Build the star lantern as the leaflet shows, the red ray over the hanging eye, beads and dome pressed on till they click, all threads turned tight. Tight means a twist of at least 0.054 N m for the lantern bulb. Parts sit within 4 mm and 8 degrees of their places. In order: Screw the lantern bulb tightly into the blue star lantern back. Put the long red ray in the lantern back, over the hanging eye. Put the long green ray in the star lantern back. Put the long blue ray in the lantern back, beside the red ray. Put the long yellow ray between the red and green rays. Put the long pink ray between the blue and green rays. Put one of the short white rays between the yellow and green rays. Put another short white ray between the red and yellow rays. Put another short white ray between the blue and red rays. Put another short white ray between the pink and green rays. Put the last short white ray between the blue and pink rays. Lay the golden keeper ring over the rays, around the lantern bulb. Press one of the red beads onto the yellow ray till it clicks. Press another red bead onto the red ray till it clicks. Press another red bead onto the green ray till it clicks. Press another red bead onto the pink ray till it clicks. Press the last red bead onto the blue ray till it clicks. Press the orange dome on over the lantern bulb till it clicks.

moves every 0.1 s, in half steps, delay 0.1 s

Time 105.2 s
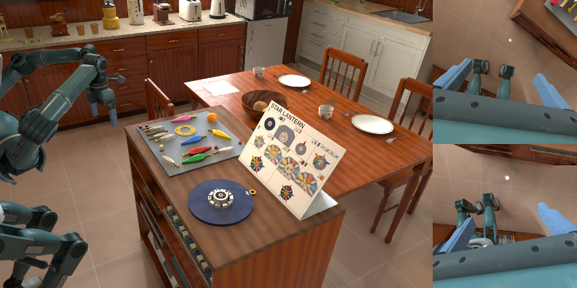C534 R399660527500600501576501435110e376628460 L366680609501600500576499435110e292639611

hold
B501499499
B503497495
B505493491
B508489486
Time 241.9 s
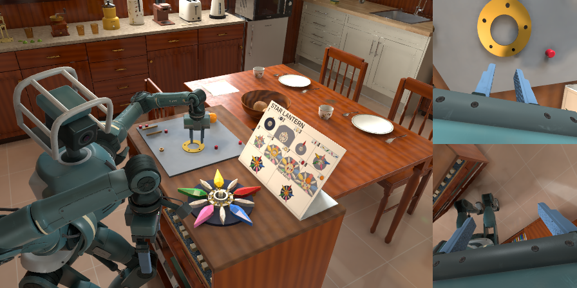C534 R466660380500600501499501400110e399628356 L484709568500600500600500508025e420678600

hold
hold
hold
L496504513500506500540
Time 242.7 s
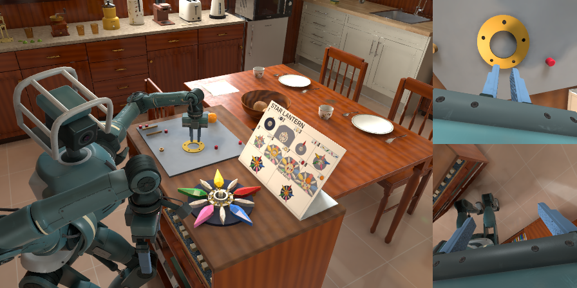C534 R466660380500600501499501400110e399628356 L480713578500600500600500494029e412680602

L489518534500516500540
L496510515500508500540
L499504504500502500540
L500500500502500501540
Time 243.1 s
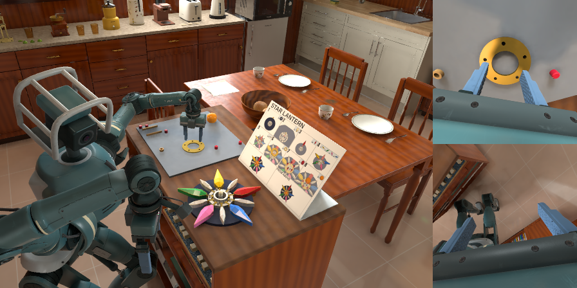C534 R466660380500600501499501400110e399628356 L479715582500600500599500487065e409681602

L500500500502500501540
L500500500501500498536
hold
hold
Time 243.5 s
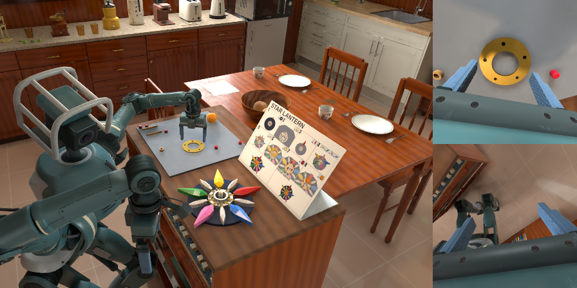C534 R466660380500600501499501400110e399628356 L479715582501600500599499487101e409681602

hold
hold
L500502500
L501514498
L501528498
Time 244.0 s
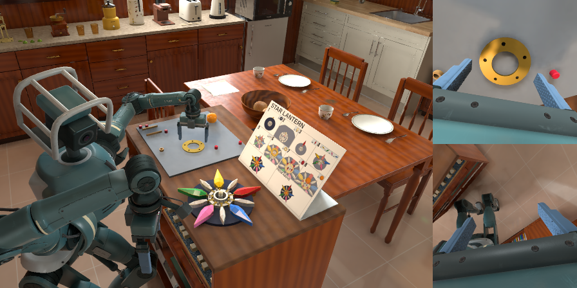C534 R466660380500600501499501400110e399628356 L479716582501600500599499487110e408681602

L500534500
L500534500
L500526500
L500516500
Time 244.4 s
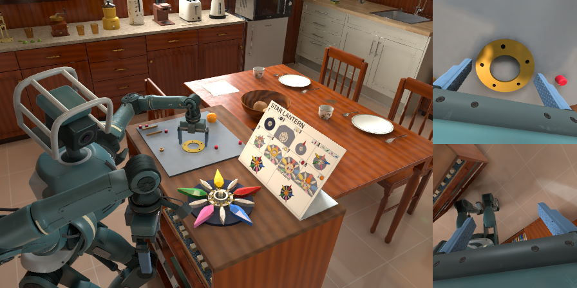C534 R466660380500600501499501400110e399628356 L479723582501600500599499487110e407682603

hold
L500502500
hold
hold
L500502500499500502460
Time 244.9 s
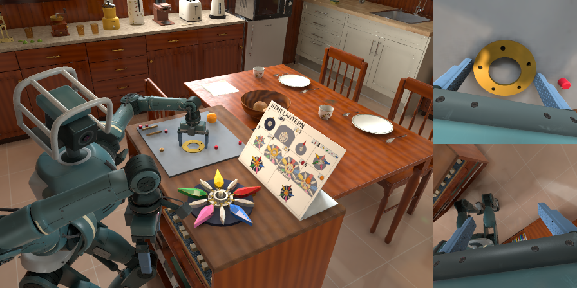C534 R466660380500600501499501400110e399628356 L479724582501600500599499487110e407682603

L500502500500500500460
L500502500500500500460
L500502500499500502490
L500502500500500500490
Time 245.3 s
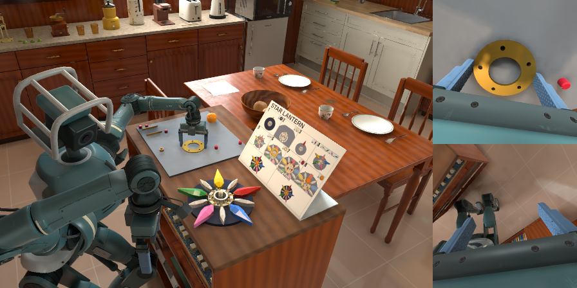C534 R466660380500600501499501400110e399628356 L479724582501600500599499487103e407682603

L500502500500500500490
hold
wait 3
L500492500
L500478500
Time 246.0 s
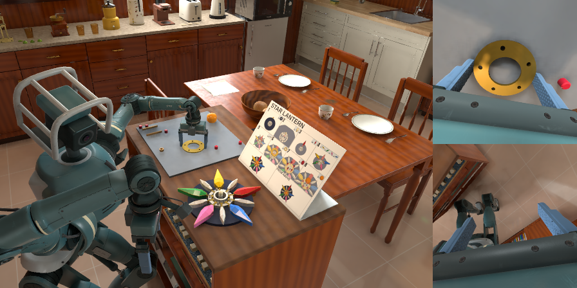C534 R466660380500600501499501400110e399628356 L479724582501600500599499487103e407682603

L501456498
L502440492
L508442479
L514456462500498500500
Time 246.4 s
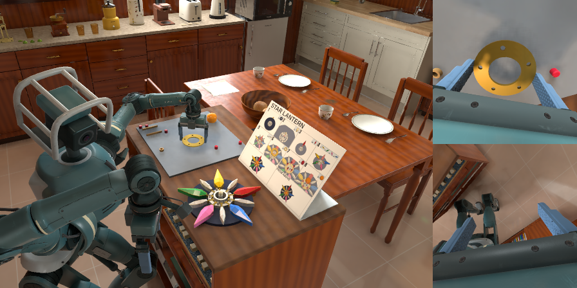C534 R466660380500600501499501400110e399628356 L480712580501600500599499487103e411680602

L521476439500496500500
L526490420500494500500
L531498409500494500500e562482480
L533500403500494500500e567480475
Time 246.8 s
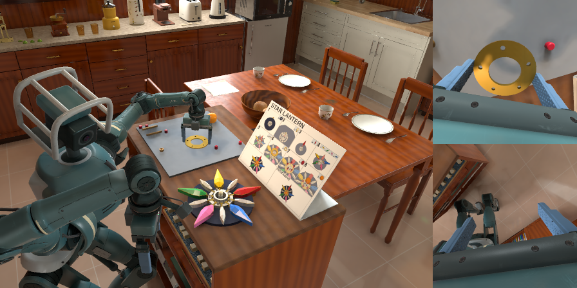C534 R466660380500600501499501400110e399628356 L485709563500600500600500491103e423678599

L533498401500492500500
L533500401500492500500
L533500401500494500500
L533500401498494499500
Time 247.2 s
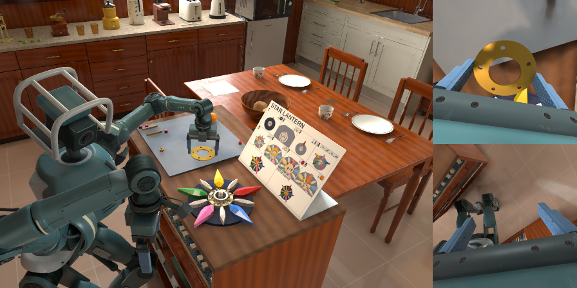C534 R466660380500600501499501400110e399628356 L493709541500600501600500496103e440675590

L533500401498494499500
L533500401501494498500
L533500401501494498500
L533500401498494499500
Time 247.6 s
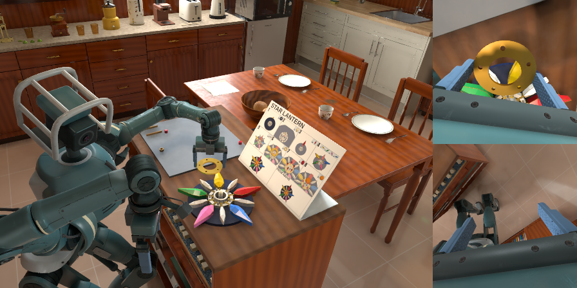C534 R466660380500600501499501400110e399628356 L500709519500600500600500501103e456673577

L533500403498494499500e554484426
L532500407500494500500
L527504418501494498500
L522510434
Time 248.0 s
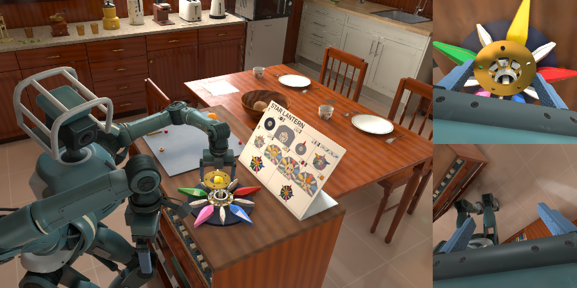C534 R466660380500600501499501400110e399628356 L507710498500600500600500506103e467670560

L516510457498498499500
L509508475498498499500
L503504490
L501502498
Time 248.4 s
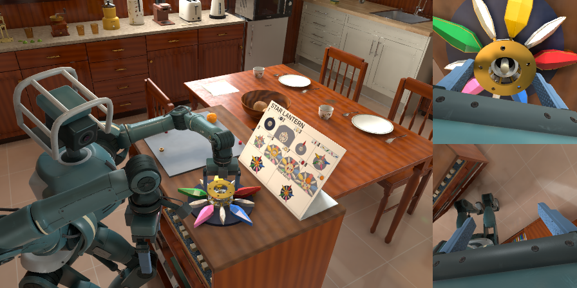C534 R466660380500600501499501400110e399628356 L509711492500600500600500508103e469671554

hold
hold
L500512500
L500524500
L500526500
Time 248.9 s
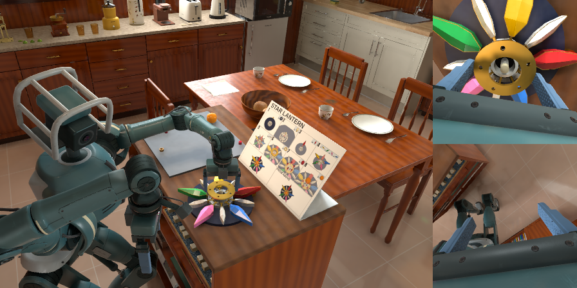C534 R466660380500600501499501400110e399628356 L509713492500600500600500507103e470672554

L500522500
L499520502
L500516500
L500510500
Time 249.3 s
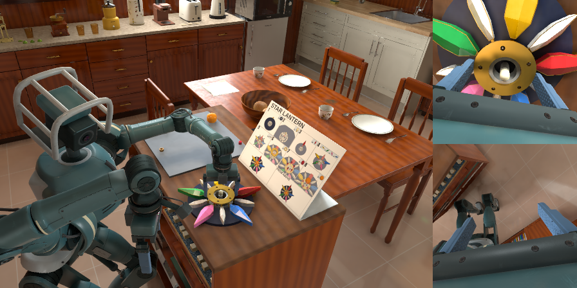C534 R466660380500600501499501400110e399628356 L509718492500600499600500507103e470674555

L500506500
L500504500
hold
hold
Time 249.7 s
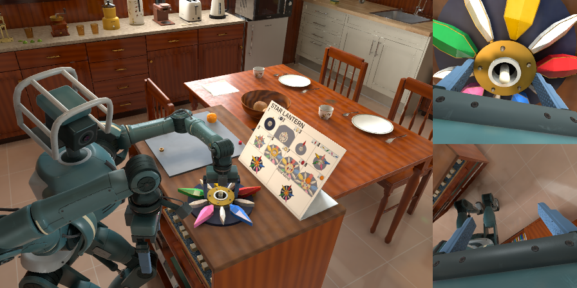C534 R466660380500600501499501400110e399628356 L510720492500600499600500507103e470675555

hold
L500500500500500500510
hold
hold
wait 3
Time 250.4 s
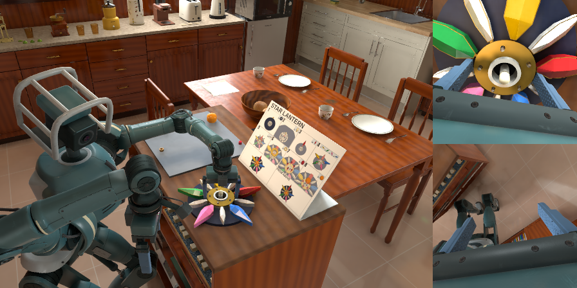C534 R466660380500600501499501400110e399628356 L510720492500600499600500507110e470675555

L500492500
L500480500
L500474500
L500474500
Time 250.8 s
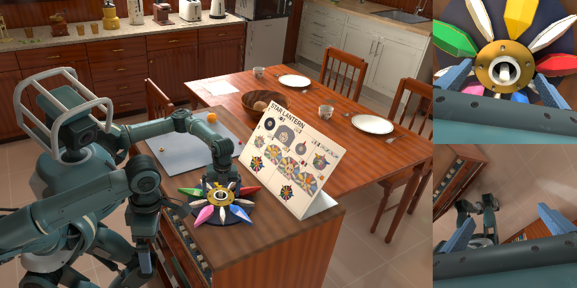C534 R466660380500600501499501400110e399628356 L509717492500600499600500507110e470673555

L500480500
hold
hold
hold
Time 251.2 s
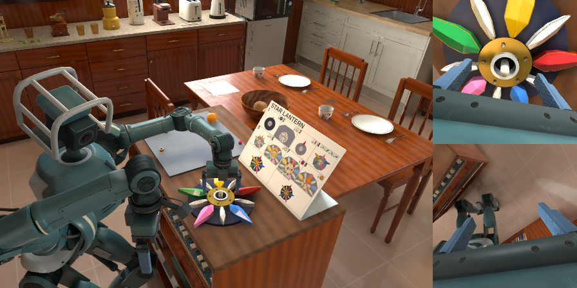C534 R466660380500600501499501400110e399628356 L509714492500600499600500507110e470672555

L499492510500498500460
L500484523500498500460
L499480541500496500460
L498482562500494500460
